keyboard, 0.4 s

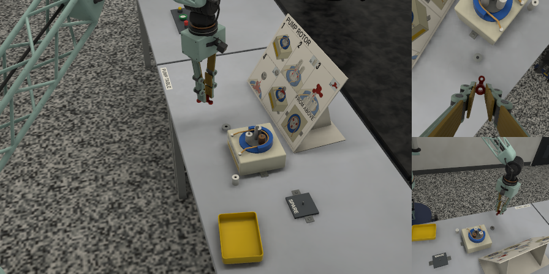R -31 1011 1315, 0 100 -2, -73 -2 -69, 23. Camera 1140, -2 68 73, 100 3 0

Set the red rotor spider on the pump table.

> a6 f74 w6 x23
